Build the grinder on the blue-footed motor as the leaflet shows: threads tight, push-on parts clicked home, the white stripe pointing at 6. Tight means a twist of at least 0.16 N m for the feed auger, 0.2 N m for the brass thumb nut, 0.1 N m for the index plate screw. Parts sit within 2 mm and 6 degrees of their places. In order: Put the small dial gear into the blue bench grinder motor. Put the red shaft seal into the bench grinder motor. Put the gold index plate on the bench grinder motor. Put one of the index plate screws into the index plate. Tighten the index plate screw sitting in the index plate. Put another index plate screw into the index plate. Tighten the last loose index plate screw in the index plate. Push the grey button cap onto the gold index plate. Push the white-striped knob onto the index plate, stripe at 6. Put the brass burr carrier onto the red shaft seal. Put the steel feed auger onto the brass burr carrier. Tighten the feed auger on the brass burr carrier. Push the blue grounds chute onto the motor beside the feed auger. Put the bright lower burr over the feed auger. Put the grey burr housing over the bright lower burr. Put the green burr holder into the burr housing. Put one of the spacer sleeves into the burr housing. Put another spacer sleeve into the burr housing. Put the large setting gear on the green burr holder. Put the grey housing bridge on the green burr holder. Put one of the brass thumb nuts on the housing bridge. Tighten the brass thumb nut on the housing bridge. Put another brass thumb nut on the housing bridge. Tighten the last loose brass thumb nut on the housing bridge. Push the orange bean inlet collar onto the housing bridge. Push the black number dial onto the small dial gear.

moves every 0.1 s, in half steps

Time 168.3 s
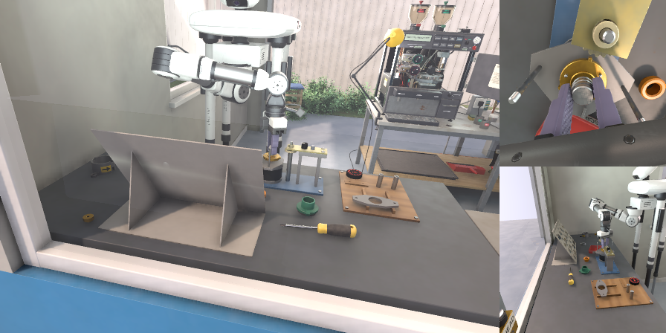C525 R522601499500600500530500405024e433532513

R500500500500434500500e496532489
R500500500500400500500
R500500500500382500500
R500500500500378500500
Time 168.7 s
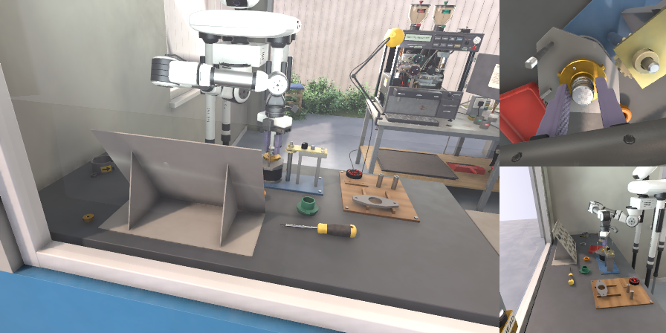C525 R522600499500600500584500445030e432539511

R500500500500378500500e501546485
R500500500500378500500
R500500500500378500500
R500500500498378500500
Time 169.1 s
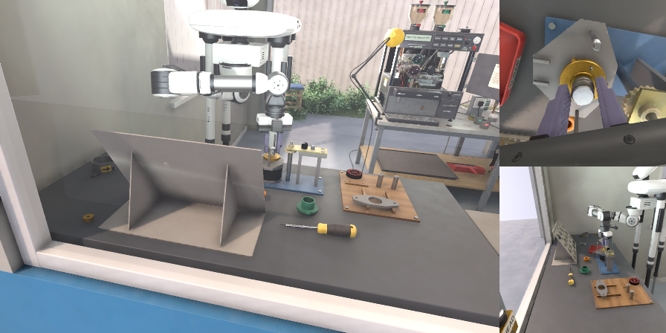C525 R522600499500600500596500528030e432547508

R500500500498378500500
R500502500500376500500e502538491
R500502500500376500500
R500500500500378500500
